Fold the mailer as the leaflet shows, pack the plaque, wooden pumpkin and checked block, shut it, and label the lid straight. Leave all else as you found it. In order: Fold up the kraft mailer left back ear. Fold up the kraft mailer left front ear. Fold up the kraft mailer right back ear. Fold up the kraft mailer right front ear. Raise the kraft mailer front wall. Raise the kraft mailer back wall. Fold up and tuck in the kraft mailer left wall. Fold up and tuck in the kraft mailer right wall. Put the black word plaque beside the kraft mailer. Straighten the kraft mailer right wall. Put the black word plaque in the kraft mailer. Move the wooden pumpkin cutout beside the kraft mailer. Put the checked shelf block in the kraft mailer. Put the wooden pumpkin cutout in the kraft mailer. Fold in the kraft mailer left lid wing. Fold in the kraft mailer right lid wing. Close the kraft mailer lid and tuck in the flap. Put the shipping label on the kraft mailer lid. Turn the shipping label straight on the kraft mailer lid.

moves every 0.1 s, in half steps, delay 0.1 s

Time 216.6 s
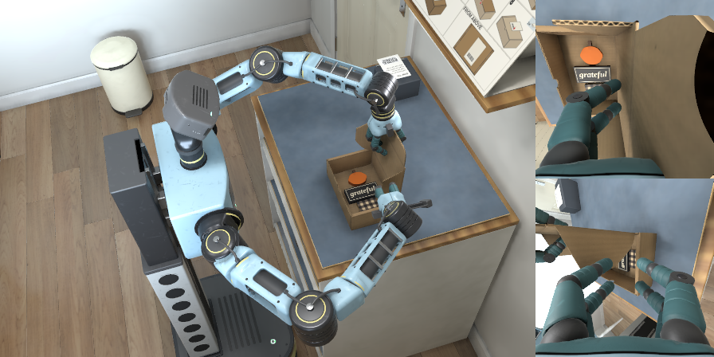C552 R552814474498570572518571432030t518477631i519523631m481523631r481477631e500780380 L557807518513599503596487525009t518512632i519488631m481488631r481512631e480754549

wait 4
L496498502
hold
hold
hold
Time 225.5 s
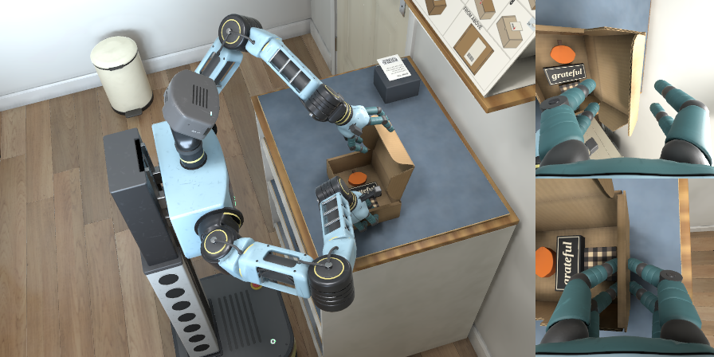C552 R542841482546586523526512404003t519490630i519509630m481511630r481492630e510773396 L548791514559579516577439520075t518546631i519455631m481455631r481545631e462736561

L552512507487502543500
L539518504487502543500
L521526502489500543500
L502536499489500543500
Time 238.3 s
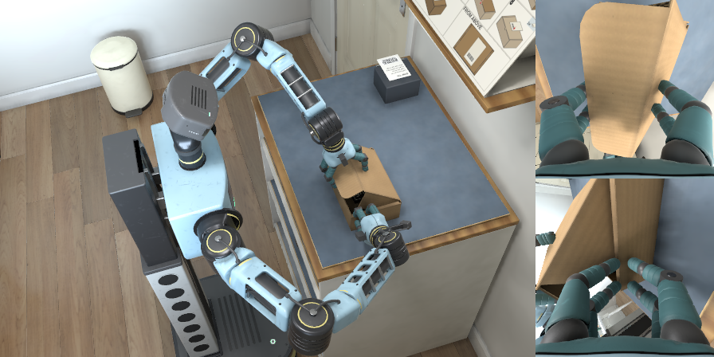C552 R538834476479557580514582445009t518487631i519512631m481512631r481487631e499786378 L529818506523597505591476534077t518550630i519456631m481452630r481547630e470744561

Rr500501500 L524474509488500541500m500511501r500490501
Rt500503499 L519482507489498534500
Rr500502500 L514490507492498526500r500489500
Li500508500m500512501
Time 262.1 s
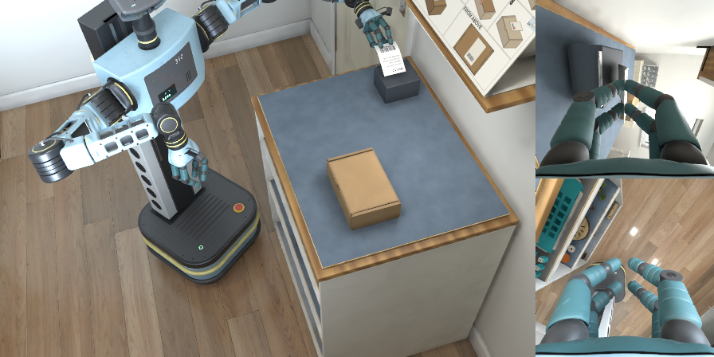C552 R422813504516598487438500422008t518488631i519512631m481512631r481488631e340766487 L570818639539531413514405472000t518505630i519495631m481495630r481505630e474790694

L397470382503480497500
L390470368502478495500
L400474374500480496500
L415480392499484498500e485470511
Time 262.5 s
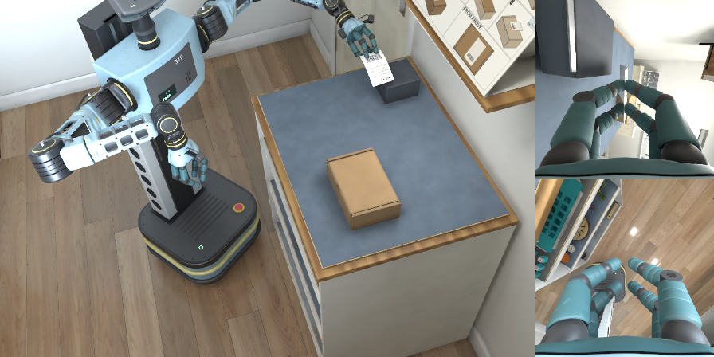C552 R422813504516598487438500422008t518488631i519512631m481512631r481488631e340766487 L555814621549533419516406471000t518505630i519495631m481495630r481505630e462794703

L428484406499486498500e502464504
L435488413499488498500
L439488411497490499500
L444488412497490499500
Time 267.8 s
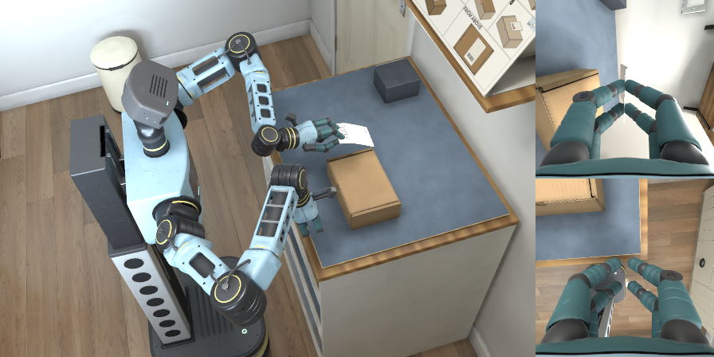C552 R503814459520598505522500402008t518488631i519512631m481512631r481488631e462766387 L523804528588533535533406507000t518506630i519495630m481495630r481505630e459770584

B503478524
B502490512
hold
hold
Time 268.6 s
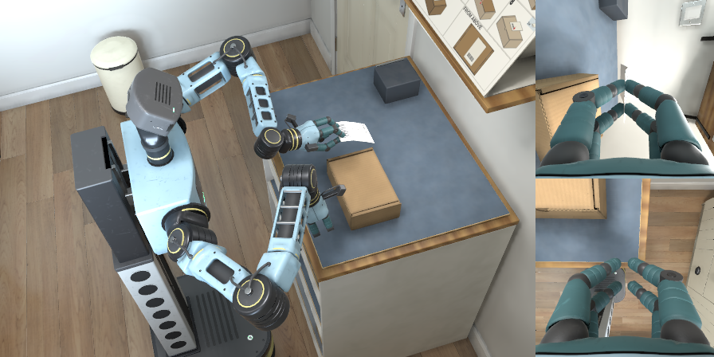C552 R508814459520598506528500404008t518488631i519512631m481512631r481488631e474766383 L524804529585533541532406509000t518506630i519495630m481495630r481505630e455770579

hold
R521498512t500498500i500502500m500502500r500498500
R550498523t500486500i500514500m500514500r500486500
R588500538m500514500
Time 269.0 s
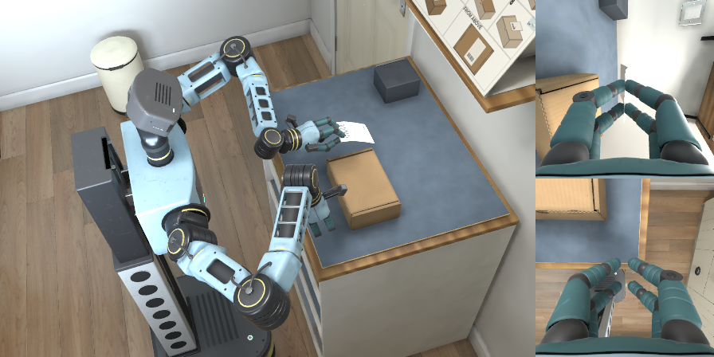C552 R510813460520598506528500404010t518487631i519513631m481513631r481487631e474766383 L523804529585533541532406509000t518506630i519495630m481495630r481505630e455770579

R613500549499502503500 L500502496
R630500557e560478591 L507508468e515480460
R636498560e561482602 L515518433e525462420
R640498559e558490610 L523522408500502500500e530452389
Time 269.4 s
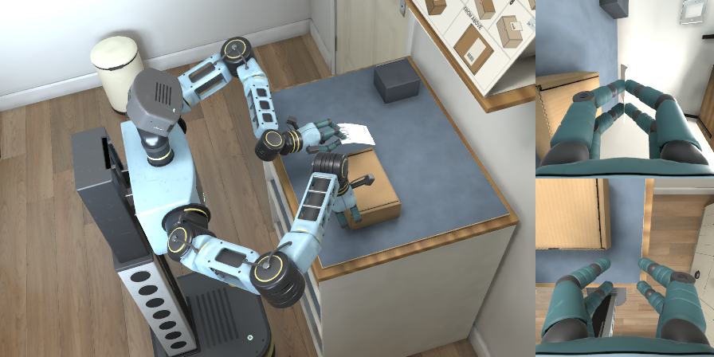C552 R528814467518598505527500404035t518474631i519525631m481525631r481475631e483763394 L524805527585533541532406509000t518506630i519495630m481495630r481505630e456770577

R641498558499500498500 L526526393e529470383
R641498558 L526526391
R636498560500502500500 L525528396
R612498552 L518536419497502499500
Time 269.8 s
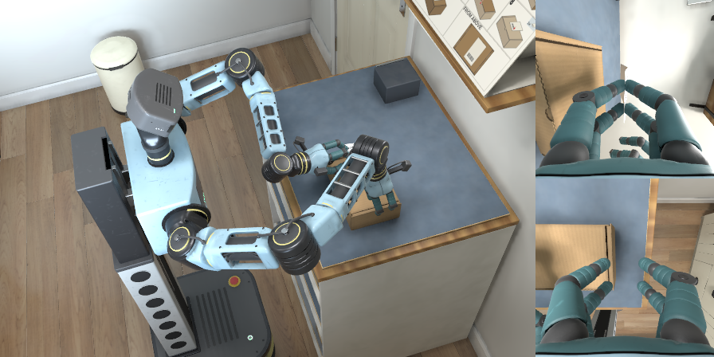C552 R551814476516599504527500404035t518474631i519526631m481526631r481474631e492762413 L529809510585533541533406508000t518506630i519495630m481495630r481505630e461764559

R583500541 L510542445
R547498525 L504534470
R521498512
hold
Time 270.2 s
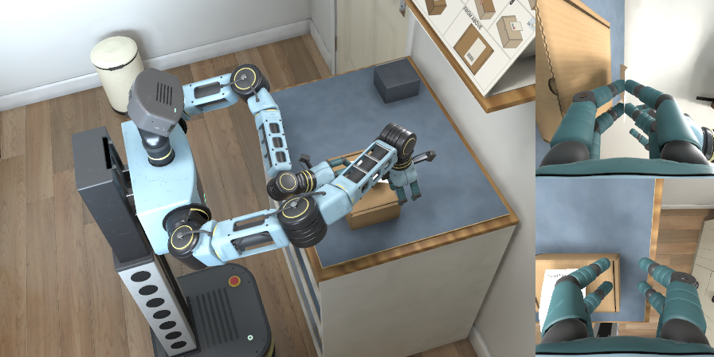C552 R564814483516599504526500403035t518474631i519526631m481526631r481474631e496766431 L532815501585533540532406509000t518506630i519495630m481495630r481505630e464769548

hold
hold
hold
hold
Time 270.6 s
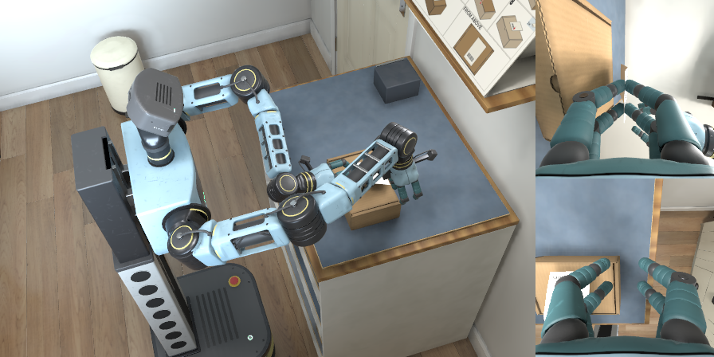C552 R565814483517599504526500403035t518474631i519526631m481526631r481474631e496766432 L532815501586533539532406509000t518506630i519495630m481495630r481505630e464770547

L497498503
R496498500 L496500506
hold
R496498500
hold
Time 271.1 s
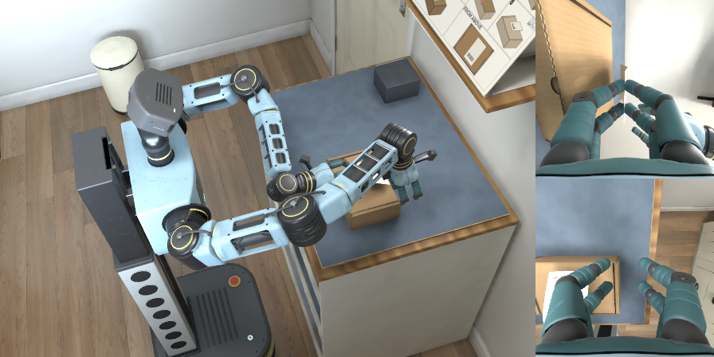C552 R565814483517598504526500403035t518474631i519526631m481526631r481474631e496766432 L532816501586533539532406509000t518506630i519495630m481495630r481505630e464770548

hold
R488502526 L495512504497502495500
R478506552 L494526507495502489500
R469508576 L494536507495502489500
R464510589500502500500 L496536506496502491500
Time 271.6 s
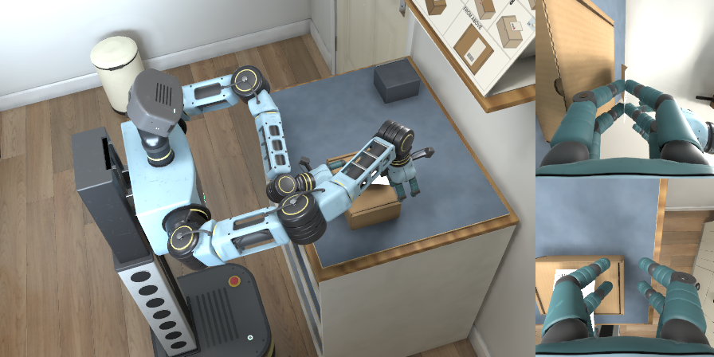C552 R563814487517598504526500403035t518474631i519526631m481526631r481474631e496766434 L531818502587531538529405510000t518506630i519495630m481495630r481505630e464771548

R463514592 L497530503
R464520589 L496522502
R468538574
R475556556 L498506501
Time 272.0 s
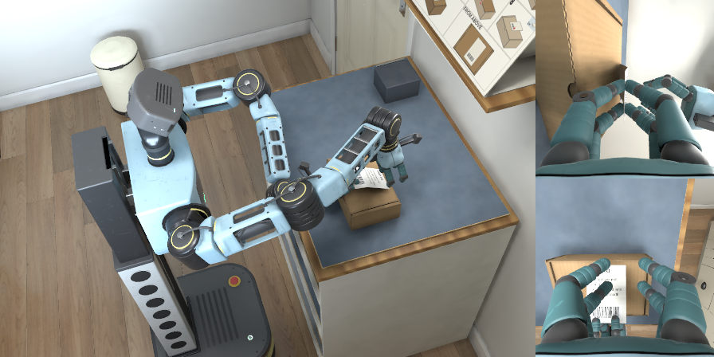C552 R558817501517599504525500403035t518474631i519526631m481526631r481474631e495767443 L531823502588529537527404511000t518506630i519495630m481495630r481505630e465774548

R483560534
R490554516
R494540505
R496528502
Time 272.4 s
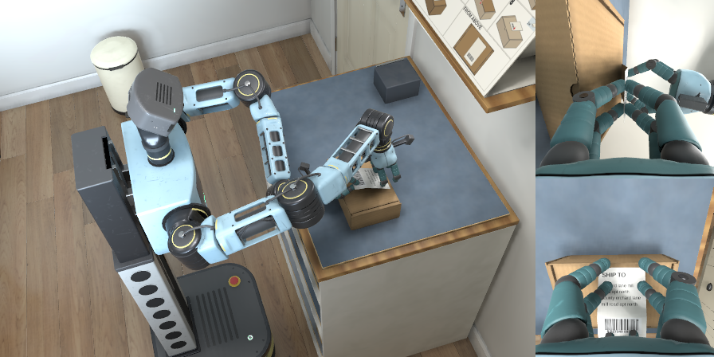C552 R556826507517599504525500403035t518474631i519526631m481526631r481474631e496771447 L531824502588529537527404511000t518506630i519495630m481495630r481505630e465774548

R498520501
R498516501
hold
hold
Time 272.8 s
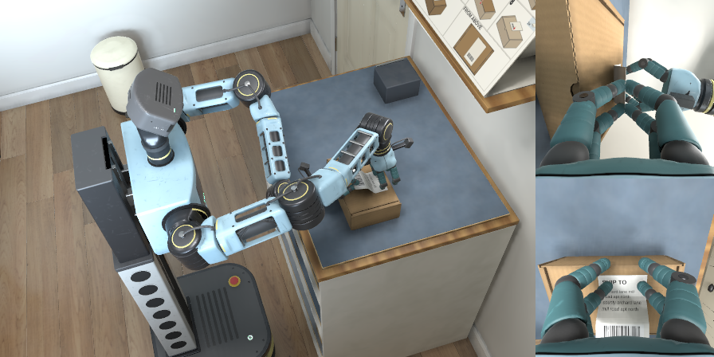C552 R556829507517598504525500403035t518474631i519526631m481526631r481474631e496773447 L531824502588529537527404511000t518506630i519496630m481495630r481505630e465774548

hold
Lt500491496i500516491m500514493r500486493
Lt500499500i500499500m500499500r500499500
Rr500499501 Lt500502500i500498500m500498500r500502500
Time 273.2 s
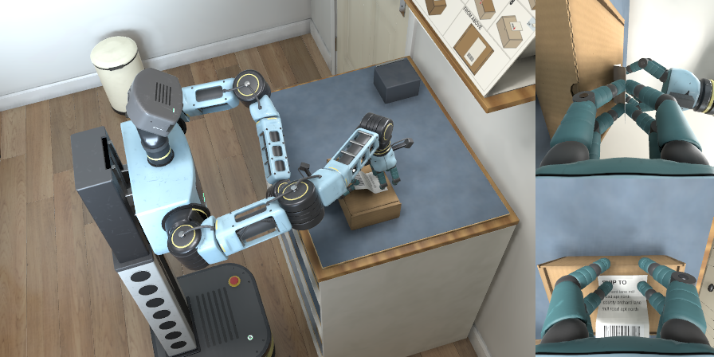C552 R556829507516599504525500403035t518474631i519526631m481526631r481474631e496773447 L531824502588529537527404511000t518506630i519495630m481495630r481506630e465775548

Rm500501501 Lt500504500i500496500m500496500r500504500
Lt500508500i500491500m500493500r500508500
Lt500508500i500489500m500491500r500509500
Li500489500m500494500r500506500
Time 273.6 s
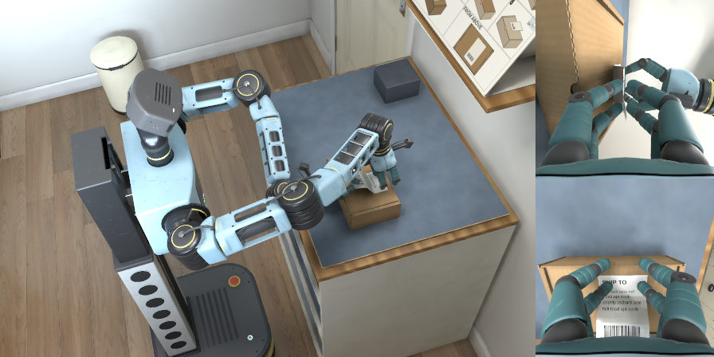C552 R556829507516599504525500403035t518474631i519526631m481526631r481474631e496773447 L531823502588529537527404511007t518512631i519489630m481489630r481511630e465775548

Li500491500
L496500500m500499501
Rr500498501 L490502498i500497501
L480504496t500500501r500500501
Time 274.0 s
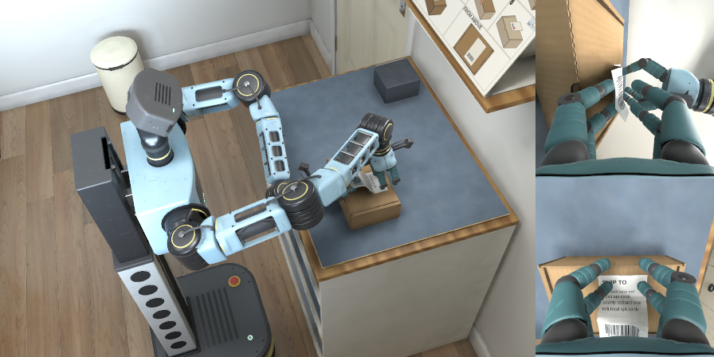C552 R556829507516599504525500403035t518474631i519526631m481526631r481474631e496773447 L531824502588529537527404511020t518516630i519480630m481484631r481516630e465775548

L468508493i500500501
Rm500501502 L453508489i500501501e499490487
L435506484i500503500e495476476
L421498492i500504500e494470483
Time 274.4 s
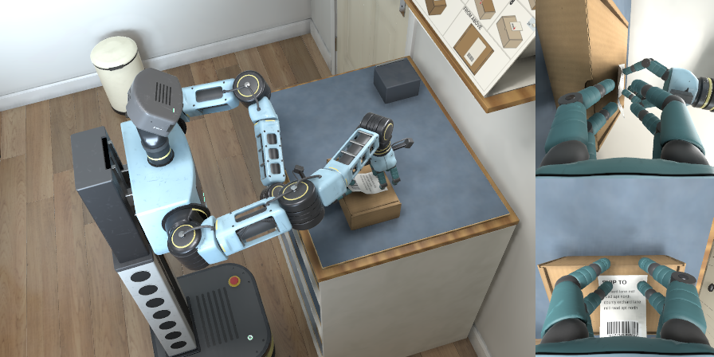C552 R556829507516599504525500403035t518474631i519526631m481526631r481474631e496773447 L526825501588529537527404511020t518516631i519480632m481483632r481516631e465775547

Rm500502501 L423490520e488454503
R495510498 L429482546e482436517
R486512498 L432478562e474426525
R471512494r500498500 L435476563e472428526
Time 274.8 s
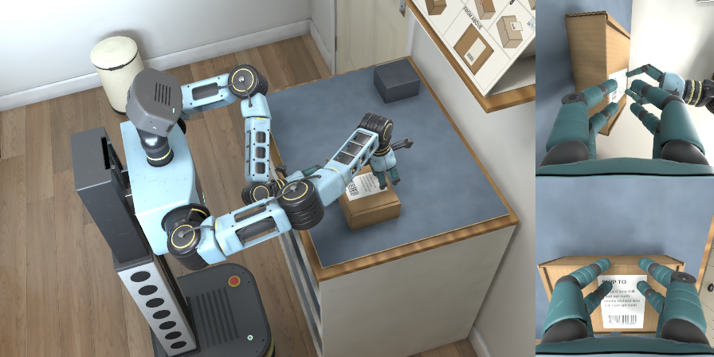C552 R555829507517599504525500403035t518474631i519526631m481525631r481474631e496773447 L514823503589529537527404511017t518516631i519483631m481484631r481516631e464768547

R451512490 L441476558e471434522
R437512483e503474444 L452480549e473446519
R429512480 L464484537
R426512479m500503501 L476490524
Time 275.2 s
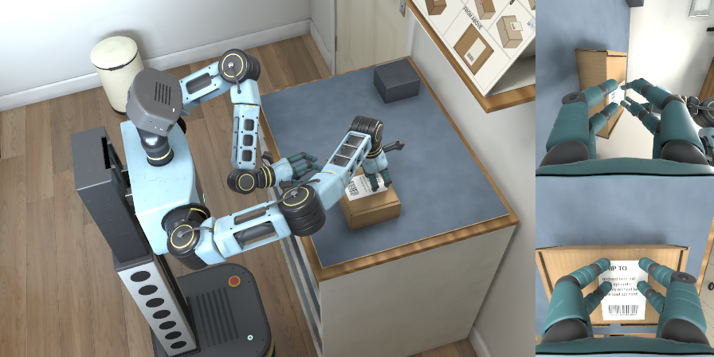C552 R549829506517598504525500403035t518474631i519526631m481526631r481473631e497770441 L505820512589529536527404511017t518516631i519483631m481484631r481516631e459756550

R427512481
R433512483
R442512485r500500501
R455510488
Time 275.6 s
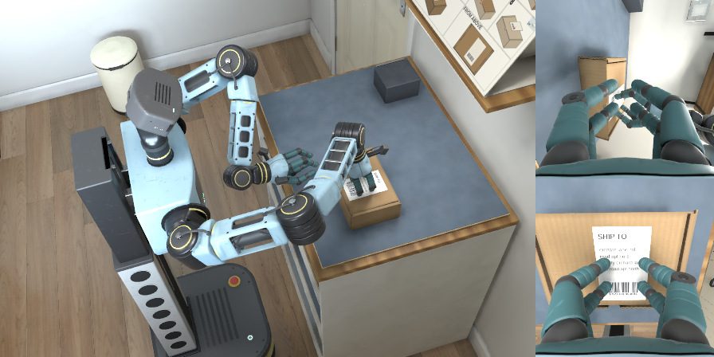C552 R538830503517598504525500403035t518474631i519526631m481526631r481473631e496766432 L503819514588529537527404511017t518516631i519483631m481484631r481516631e458754552

L498500501
R485510496
Rm500502500
hold
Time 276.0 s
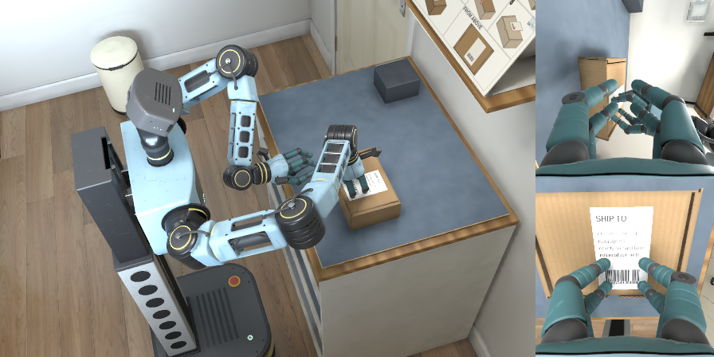C552 R534830502517598504525500403035t518474631i519526631m481527631r481474631e495765429 L503819514588529537527404511017t518516631i519483631m481484631r481516631e458754552

hold
hold
Rm500501501
Rm500500501
L500500500
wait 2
R496500500t500512500i500487500m500488500r500512500
R495492498
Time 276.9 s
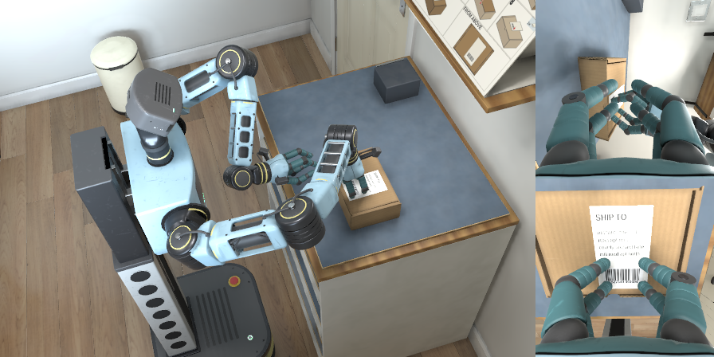C552 R534830502516599504525500403035t518474631i519525631m481527631r481474631e496765429 L503819514588529537527404511017t518516631i519483631m481484631r481516631e458754552

R495490498t500512500i500488500m500487500r500513500
R497488499m500494499r500507499 L497498499
Rt500502499i500497499 L497498499
Rt500501500i500499500m500497500r500502500
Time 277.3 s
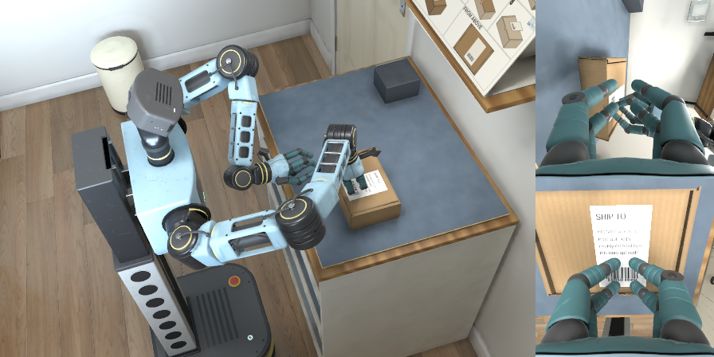C552 R533829501517599504525500403009t518488631i519513631m481515631r481486631e495764429 L503819514588529537527404511017t518516631i519483631m481484631r481516631e458754552

hold
R498502501
R498506501r500501500
R497510499
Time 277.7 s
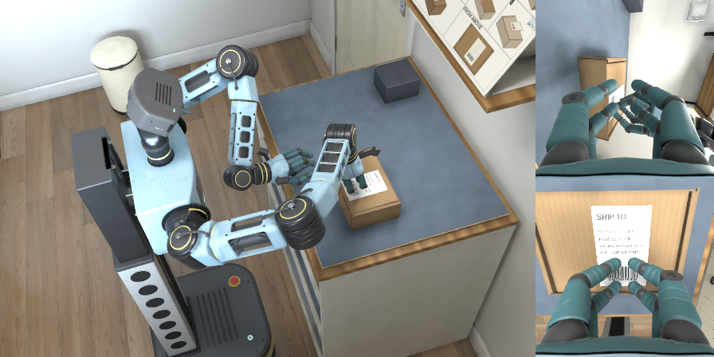C552 R533828501517598504525500403008t518488631i519512631m481512631r481487631e495764429 L503819514588529537527404511017t518516631i519483631m481484631r481516631e458754552

R497512499
R498512501
R503508501
R508508503
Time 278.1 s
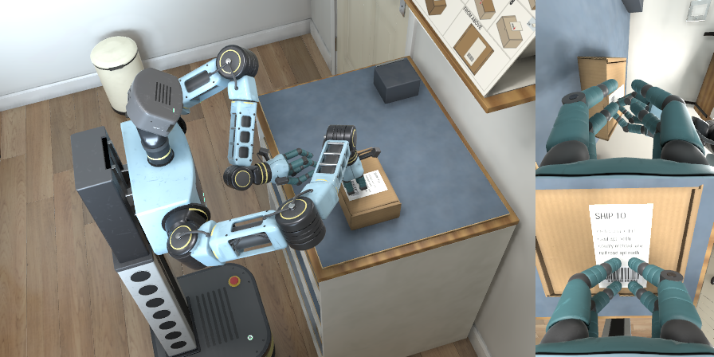C552 R533830501517598504525500403008t518488631i519512631m481512631r481488631e495764429 L503819514588529537527404511017t518516631i519483631m481484631r481516631e458754552

R526508508
R547506511
R565506516
R577504519
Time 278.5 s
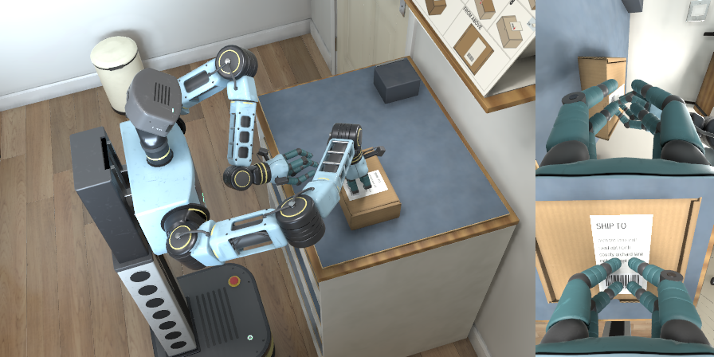C552 R538830502516599504525500403008t518488631i519512631m481510630r481490630e496766431 L503819514588529537527404511017t518516631i519483631m481484631r481516631e458754552

R583504521m500502501r500498501
R583504521m500503501r500497501
R575506518
R562506515m500504502r500496502
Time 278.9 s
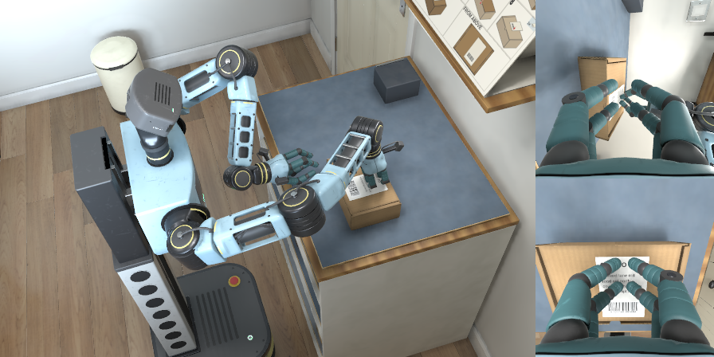C552 R550829506515599504525500403008t518488631i519512631m481510630r481490630e497770441 L503819514588529537527404511017t518516631i519483631m481484631r481516631e458754552

R542506509
Rm500505502
Rr500495502
Rm500505502
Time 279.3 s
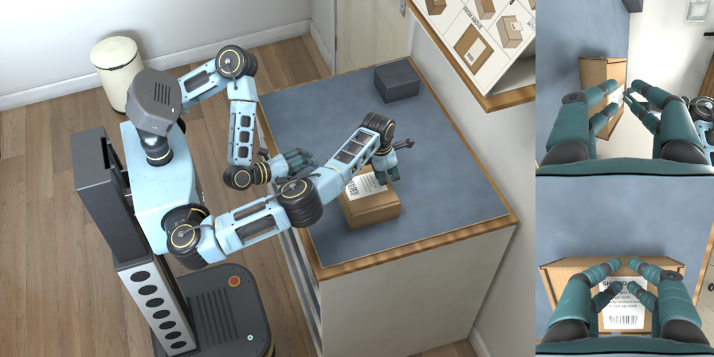C552 R556829507515599504525500403008t518488631i519512631m481511630r481489631e496774449 L503819514588529537527404511017t518516631i519483631m481484631r481516631e458754552

hold
Rm500505502r500495502
R502494499t500489500i500511500m500518502r500482502 L497494508t500511500i500490500m500489500r500511500
R498470496t500484500i500516500m500526501r500475501 L494484520t500512500i500489500m500488500r500512500
R483446483m500527500r500473500 L490472535
R456430461m500511499r500489499 L486462546
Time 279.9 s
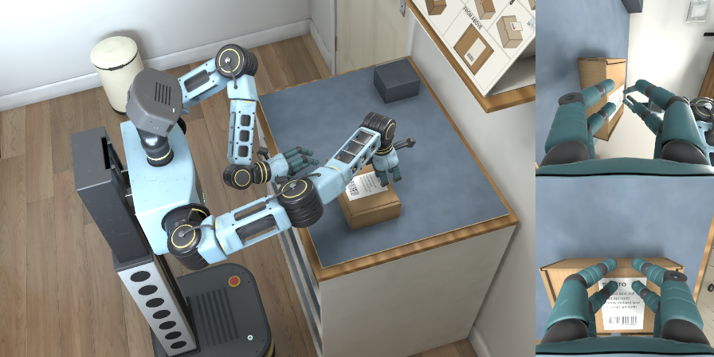C552 R557828507516599504525500403024t518479632i519520632m481523632r481477632e496773449 L503818515588529537527404511031t518524632i519477632m481477632r481523632e457753553

R427436437501500497500m500498499r500502499e496436387 L483462545
R409456419m500493500r500507500 L486468535
R400476408499498498500m500494500r500506500 L491480524
R398486404500498500500
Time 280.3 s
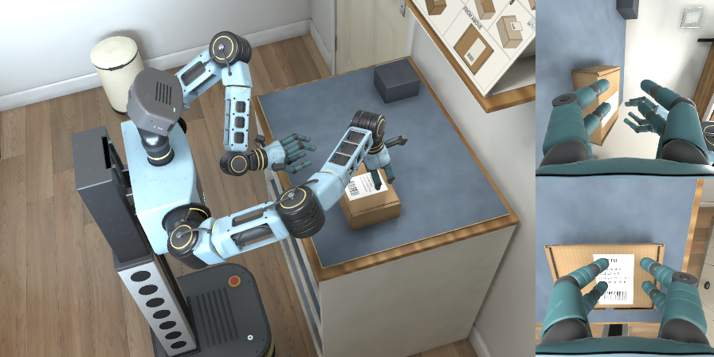C552 R549818500518598505525500403039t518472631i519528631m481532631r481468631e495764433 L501813522588529537527404511039t518528632i519473631m481472632r481528631e453749561

R396488405
R395488406500498500500
R395488406
R395490406
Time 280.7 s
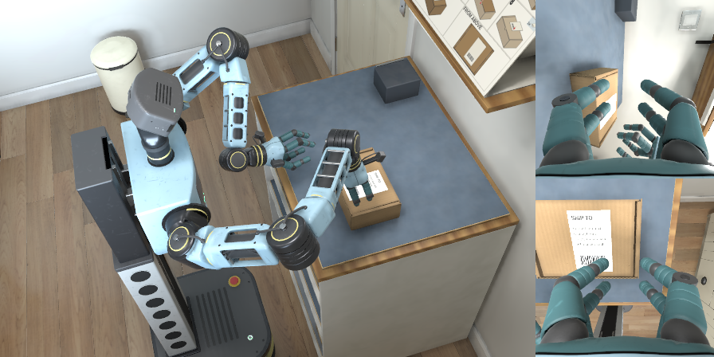C552 R533816484520598506526500403039t518472631i519528631m481529631r481471631e490760411 L500812524588529537527404511039t518528632i519472631m481472632r481528631e452748563

R395490406e441512393
R396490405498498501500e434518396
R405490414
R422492431
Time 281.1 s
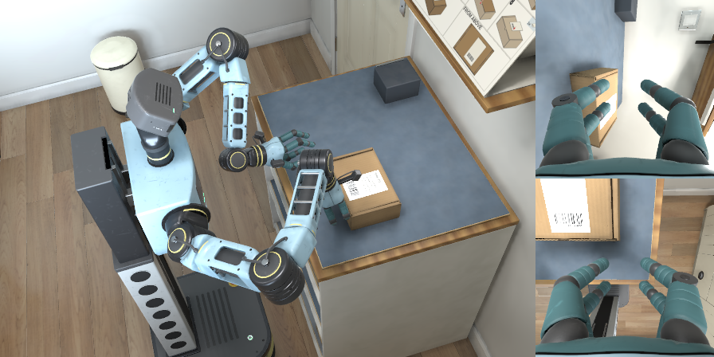C552 R516814469521598506527500404039t518472631i519528631m481529631r481471631e481761393 L500812524588529537527404511040t518528632i519472631m481472632r481528631e452748563

R445494453
R469498475
hold
hold
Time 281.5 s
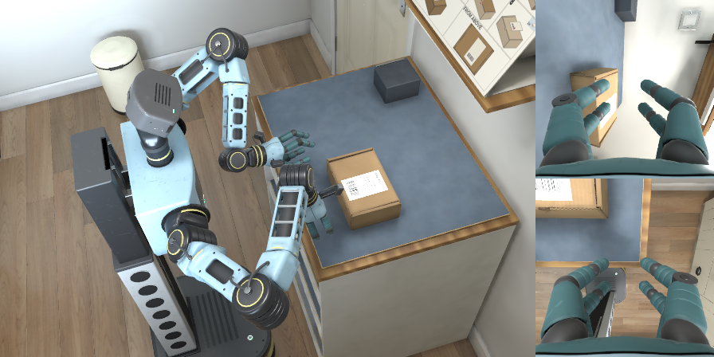C552 R506813459521598506528500404039t518472631i519528631m481529631r481471631e474765383 L500812524588529537527404511040t518528632i519472631m481472632r481528631e452748563

hold
hold
hold
hold
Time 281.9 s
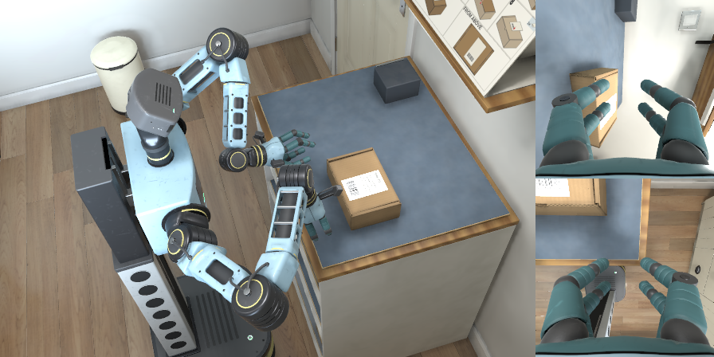C552 R506814459520598505527500404039t518472631i519528631m481529631r481471631e474765383 L500812524588529537527404511040t518528632i519472631m481472632r481528631e452748563

L496498502
hold
hold
hold
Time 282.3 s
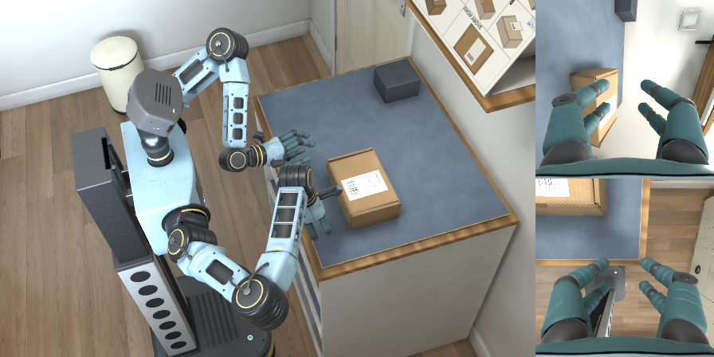C552 R506814459520598505527500404039t518472631i519528631m481529631r481471631e474765383 L500812524588529537527404511040t518528632i519472631m481472632r481528631e452748563

done
